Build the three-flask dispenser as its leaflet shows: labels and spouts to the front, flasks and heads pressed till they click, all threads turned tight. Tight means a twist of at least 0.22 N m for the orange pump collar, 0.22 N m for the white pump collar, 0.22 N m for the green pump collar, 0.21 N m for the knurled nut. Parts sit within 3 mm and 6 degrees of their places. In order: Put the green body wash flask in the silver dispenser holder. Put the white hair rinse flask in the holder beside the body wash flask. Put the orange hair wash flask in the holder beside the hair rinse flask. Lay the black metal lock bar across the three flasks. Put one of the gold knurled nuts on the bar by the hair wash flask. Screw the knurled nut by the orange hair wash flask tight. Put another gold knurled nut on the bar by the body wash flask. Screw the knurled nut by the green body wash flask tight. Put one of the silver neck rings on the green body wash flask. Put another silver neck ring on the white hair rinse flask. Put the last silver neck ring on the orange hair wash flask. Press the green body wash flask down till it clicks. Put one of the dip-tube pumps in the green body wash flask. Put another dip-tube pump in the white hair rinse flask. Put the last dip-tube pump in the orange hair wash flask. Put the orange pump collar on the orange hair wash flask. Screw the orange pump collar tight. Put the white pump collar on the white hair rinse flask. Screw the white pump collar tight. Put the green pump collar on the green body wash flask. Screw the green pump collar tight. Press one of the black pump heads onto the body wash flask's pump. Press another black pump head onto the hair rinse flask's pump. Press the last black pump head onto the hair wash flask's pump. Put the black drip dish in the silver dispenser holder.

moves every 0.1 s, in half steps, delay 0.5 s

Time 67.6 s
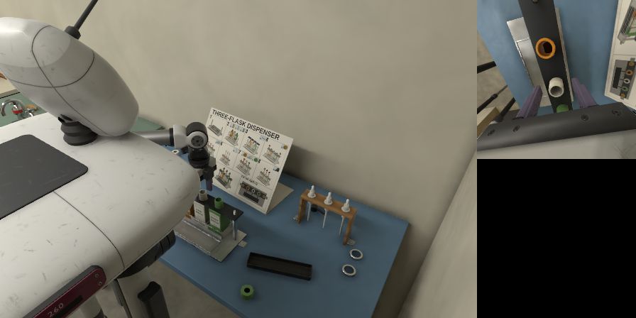C533 R467678465502600500556499583059e380621441

R436522588501436502500
R437522590501436502500
R437524590501434502500
R437524590501434502500
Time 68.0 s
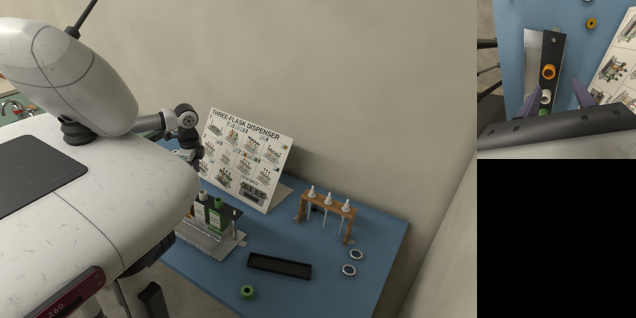C533 R458670477502600501522499598059e377615436

R436524588503436501500
R438524587503436501500
R438526587501436502500
R439528589500436500500
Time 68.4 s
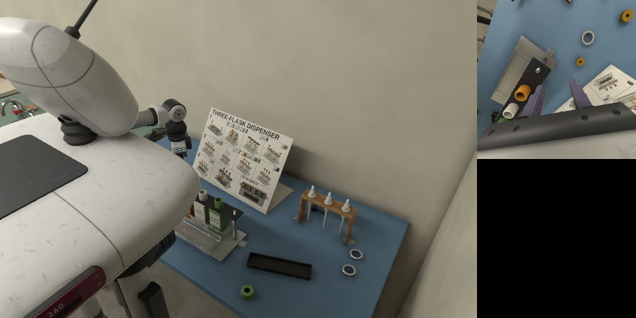C533 R443674497501600500471500596049e377616435

R439532589501436502500
R442538585503434501500
R447548581503434501500
R450560573503436501500
